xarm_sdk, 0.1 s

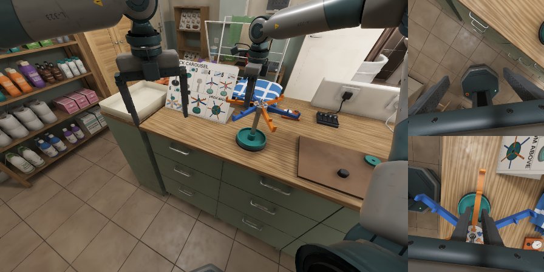R 633 -376 208, 0 0 -100, 72 -69 0, 25. L 522 -17 285, 0 0 -100, 0 -100 0, 128. Base. Camera 136 -27 541, 71 -22 -67, -30 -96 0
right.set_servo_cartesian([632.5, -376.2, 207.9, -180.0, 0.1, 46.2])
right.set_gripper_position(166)
left.set_servo_cartesian([522.1, -16.9, 285.1, -179.9, 0.1, 0.0])
left.set_gripper_position(850)
base.move(0.0, 0.0, 0.0)

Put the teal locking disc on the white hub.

right.set_servo_cartesian([626.6, -384.5, 241.3, -179.9, 0.1, 46.5])
right.set_gripper_position(432)
left.set_servo_cartesian([522.0, -16.7, 285.1, -179.8, 0.1, 0.0])
